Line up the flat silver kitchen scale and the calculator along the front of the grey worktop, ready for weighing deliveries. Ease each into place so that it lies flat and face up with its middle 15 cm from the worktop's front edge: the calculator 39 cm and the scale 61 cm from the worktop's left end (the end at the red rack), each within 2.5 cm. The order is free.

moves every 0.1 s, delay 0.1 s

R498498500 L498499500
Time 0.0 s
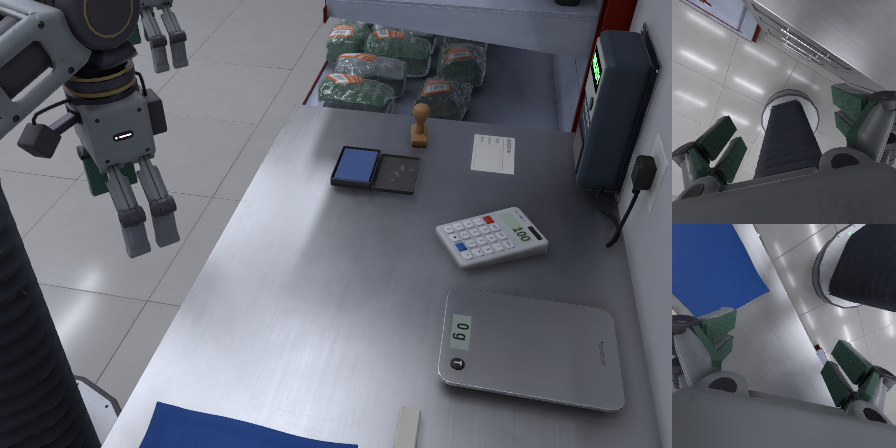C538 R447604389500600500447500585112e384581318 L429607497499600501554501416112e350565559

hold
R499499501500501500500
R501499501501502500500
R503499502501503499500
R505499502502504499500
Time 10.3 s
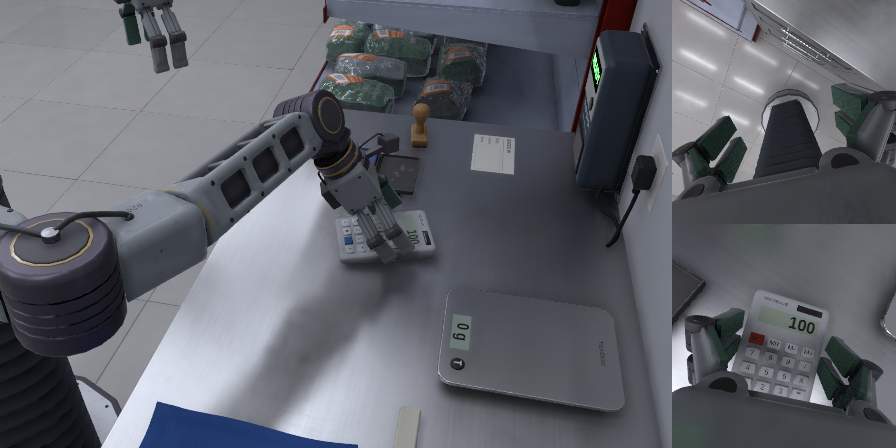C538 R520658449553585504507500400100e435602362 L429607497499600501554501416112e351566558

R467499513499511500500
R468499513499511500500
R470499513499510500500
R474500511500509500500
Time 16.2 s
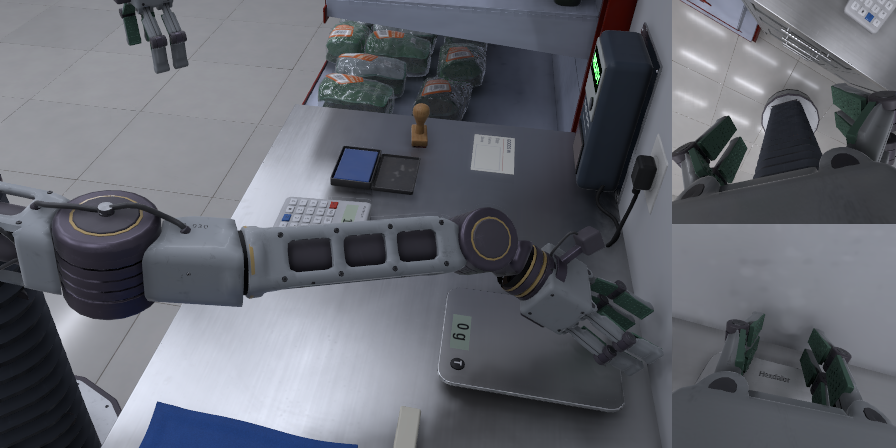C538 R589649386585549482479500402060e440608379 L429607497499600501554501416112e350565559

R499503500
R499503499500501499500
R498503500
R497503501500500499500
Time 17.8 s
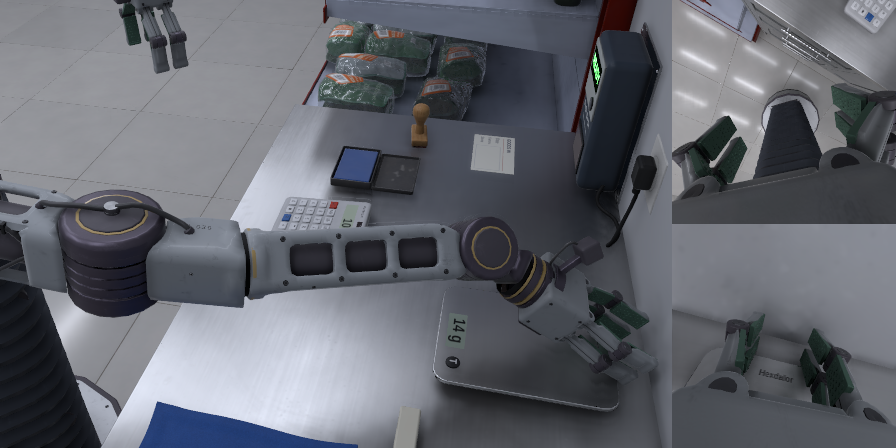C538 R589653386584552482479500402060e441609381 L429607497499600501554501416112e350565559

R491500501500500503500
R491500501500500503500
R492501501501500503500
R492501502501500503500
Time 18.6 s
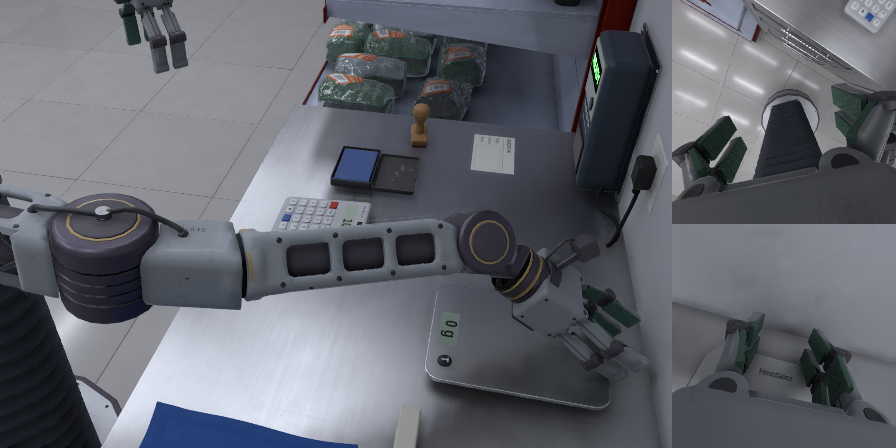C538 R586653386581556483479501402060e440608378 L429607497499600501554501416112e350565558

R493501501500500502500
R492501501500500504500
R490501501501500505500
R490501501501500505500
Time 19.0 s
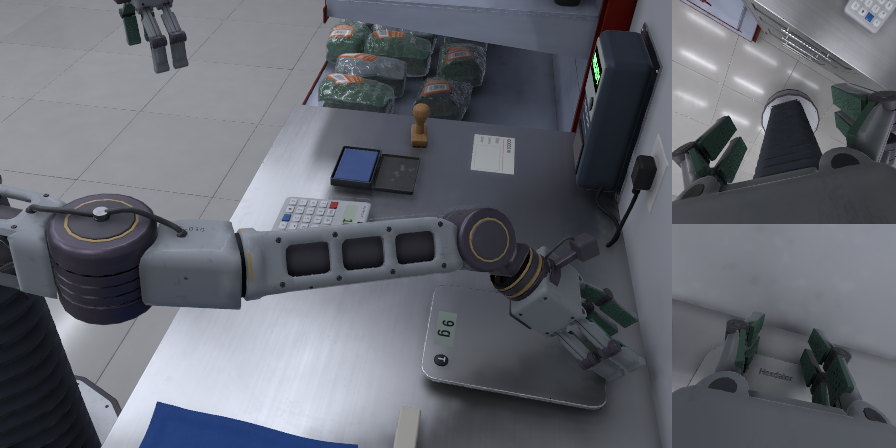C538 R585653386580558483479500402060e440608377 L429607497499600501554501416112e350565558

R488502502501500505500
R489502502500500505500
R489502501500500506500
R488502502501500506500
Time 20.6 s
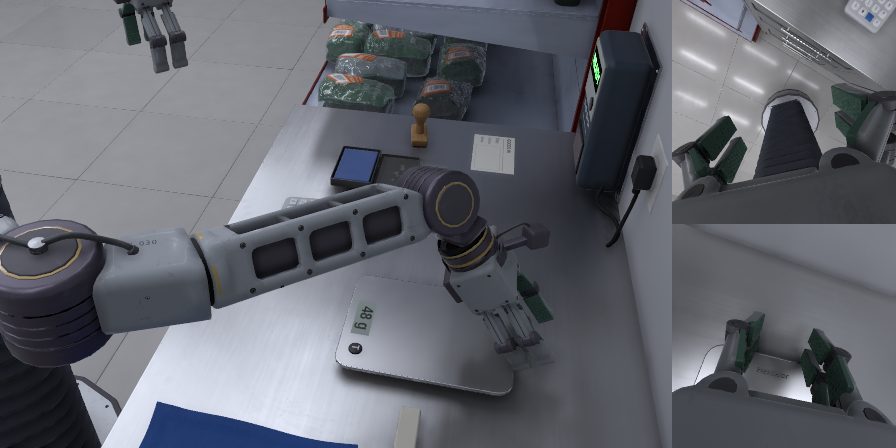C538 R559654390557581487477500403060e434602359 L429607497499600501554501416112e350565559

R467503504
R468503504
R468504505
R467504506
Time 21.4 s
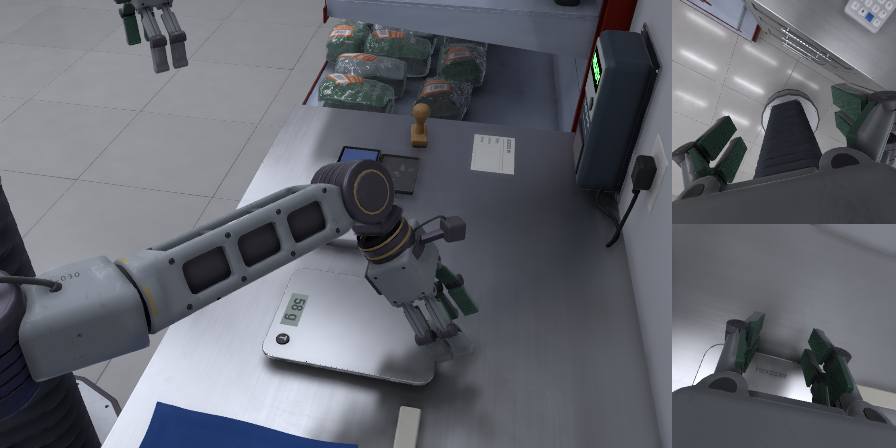C538 R535654394557582487477501403060e422601342 L429607497499600501554501416112e350565559

R468504504
R468503505
R469504505
R471504504
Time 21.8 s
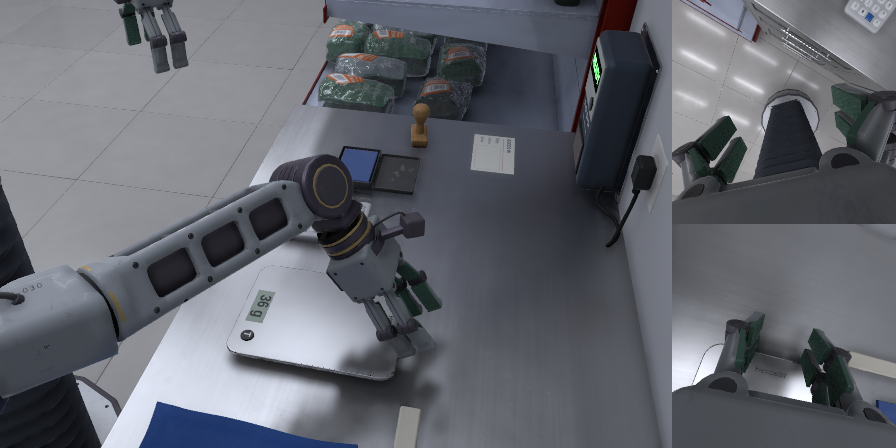C538 R524654396556582487477500403060e417601337 L429607497499600501554501416112e351565559

R475504504
R478504503
R481504503
R484504502
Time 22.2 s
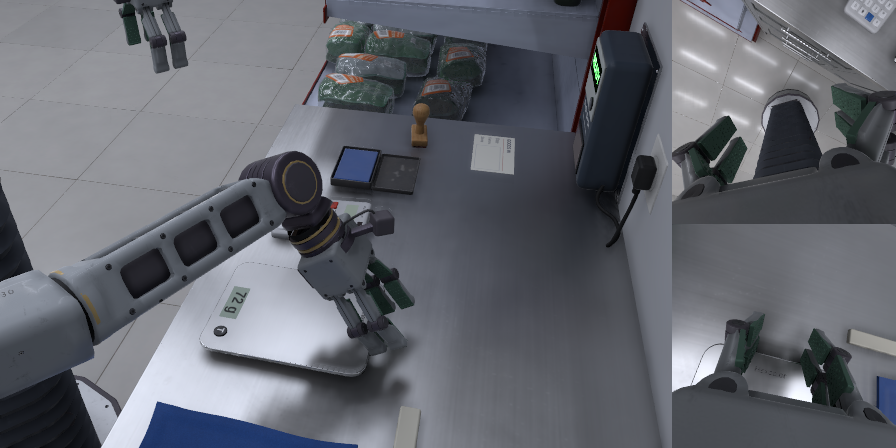C538 R516654397556582487477501403060e413600333 L429607497499600501554501416112e351565559

R490503502
hold
R495503501
hold
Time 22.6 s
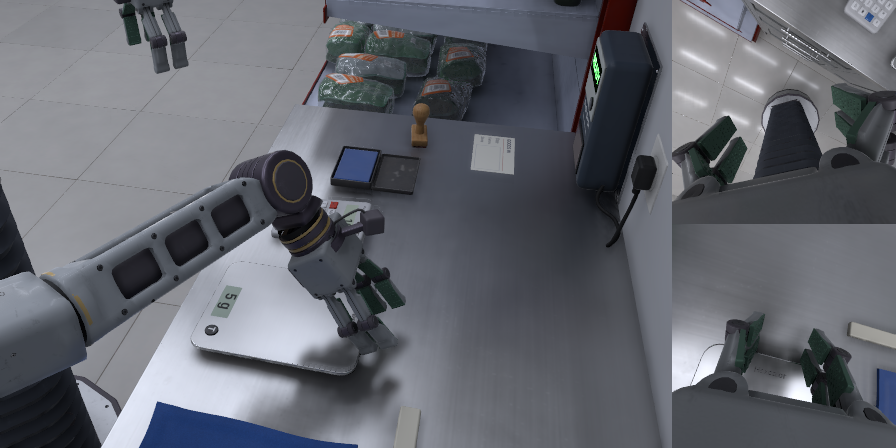C538 R513654398556582487477501403060e412600332 L429607497499600501554501416112e351565558

R496502501
R499497500
R503489499500499502540
R506475498500499501540
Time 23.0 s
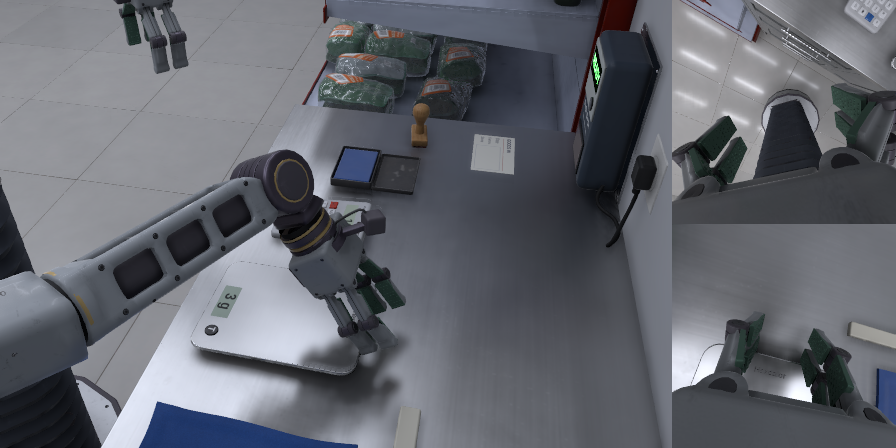C538 R514654398555583488477500403060e412600332 L429607497499600501554501416112e351565559

R506463499500500500540
R503457500499500500540
R499456501
R497457501
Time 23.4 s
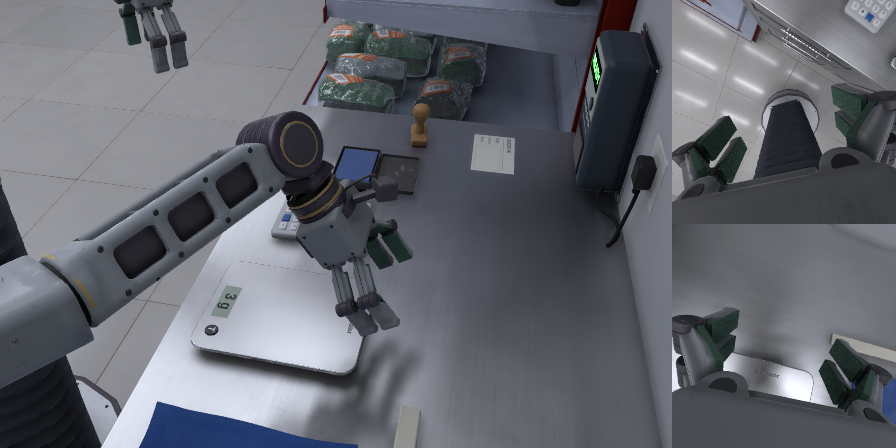C538 R516639397554583488478500402111e413599333 L429607497499600501554501416112e350565559

R497459500
R498467500
R498475500
R498486500
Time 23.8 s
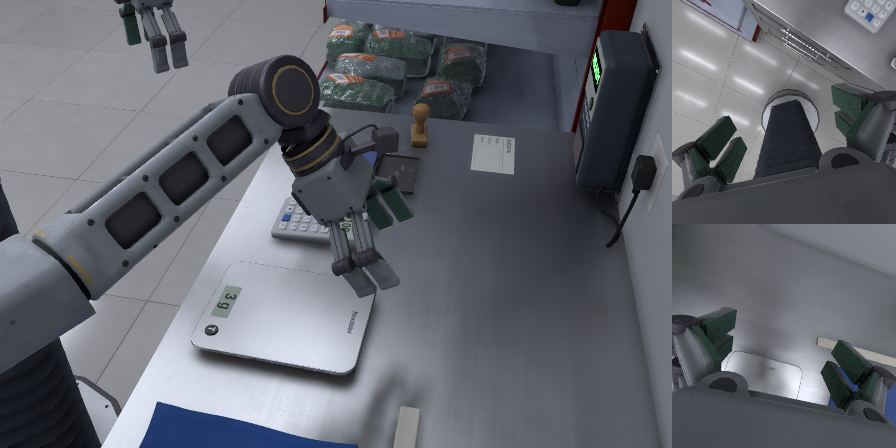C538 R516625397554583488478500402112e414598334 L429607497499600501554501416112e351565559

hold
hold
hold
hold
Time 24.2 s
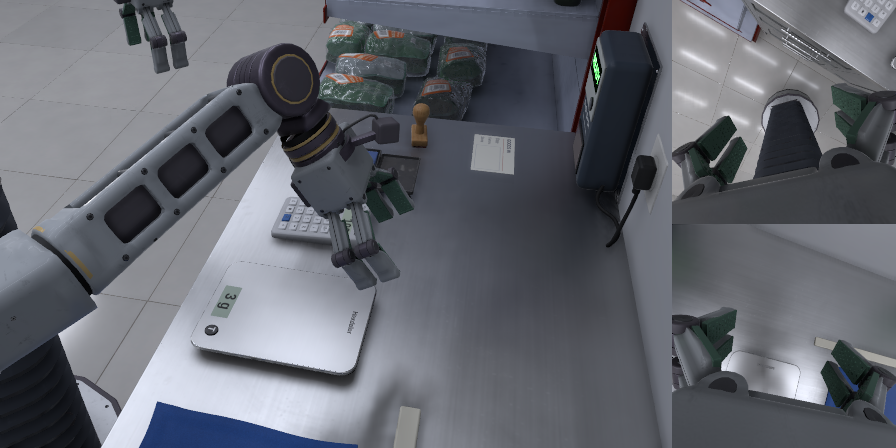C538 R516623397554583487478500403112e415597335 L429607497499600501554501416112e351565558

hold
hold
hold
hold
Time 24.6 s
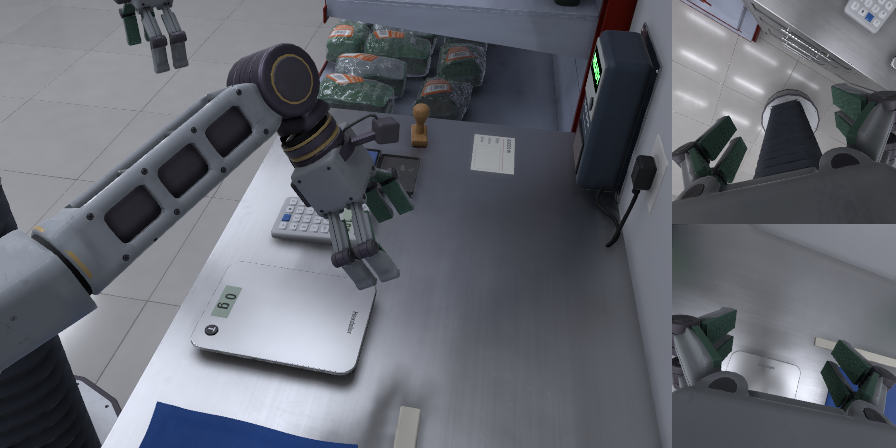C538 R516623397554583487478500403112e415597335 L429607497499600501554501416112e351565559

hold
hold
hold
hold
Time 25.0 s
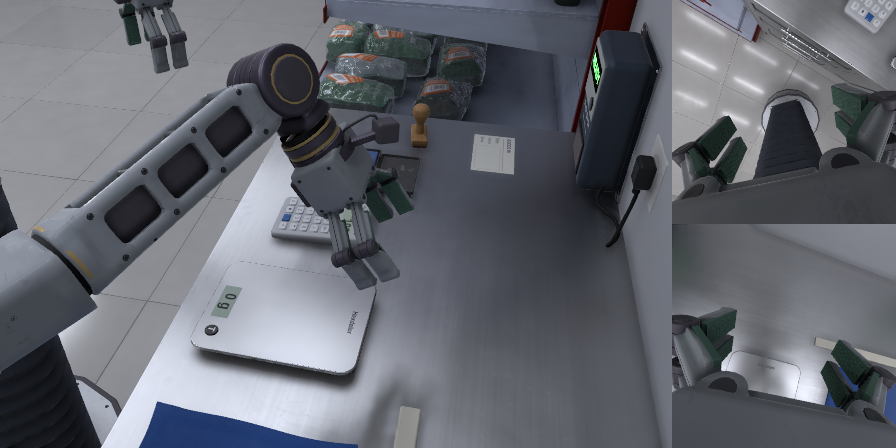C538 R516623397554583487478500403112e415597335 L429607497499600501554501416112e351565559

done
